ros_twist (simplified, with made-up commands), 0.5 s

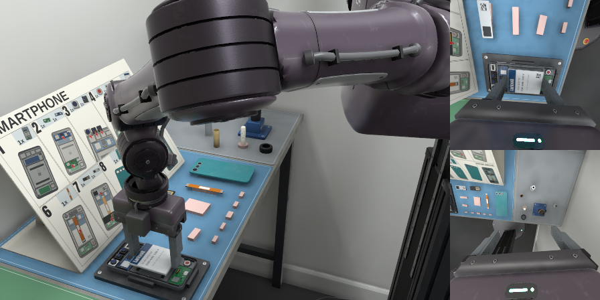R 364 -276 379, 0 0 -100, 0 -100 0, 110. L 448 223 45, 0 0 -100, -98 20 0, 72. Base. Camera 234 730 548, 15 -86 -48, -99 -17 -1

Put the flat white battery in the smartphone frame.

right_twist: {linear: {x: 0.000, y: -0.001, z: 0.000}, angular: {x: 0.00, y: 0.00, z: 0.00}}
right_gripper: {position: 0.110}
left_twist: {linear: {x: 0.001, y: -0.001, z: -0.002}, angular: {x: 0.00, y: 0.00, z: 0.00}}
left_gripper: {position: 0.069}
cmd_vel: {linear: {x: 0.000, y: 0.000}, angular: {z: 0.000}}
